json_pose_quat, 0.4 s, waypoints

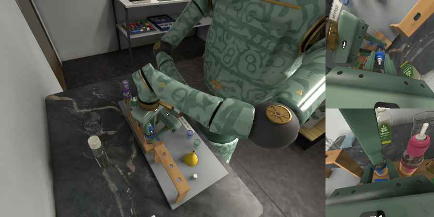R 502 55 70, 87 16 -47, 18 -98 0, 36. L 502 55 128, 0 0 -100, 90 43 0, 26. Base. Camera 645 369 607, -35 -57 -74, -88 47 6
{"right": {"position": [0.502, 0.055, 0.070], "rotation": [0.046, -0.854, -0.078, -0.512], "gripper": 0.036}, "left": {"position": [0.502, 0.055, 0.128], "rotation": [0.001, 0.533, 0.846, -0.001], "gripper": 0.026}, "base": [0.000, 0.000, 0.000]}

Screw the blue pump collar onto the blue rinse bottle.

{"right": {"position": [0.502, 0.056, 0.070], "rotation": [0.050, -0.853, -0.083, -0.512], "gripper": 0.028}, "left": {"position": [0.502, 0.056, 0.127], "rotation": [0.000, 0.538, 0.843, 0.000], "gripper": 0.018}}
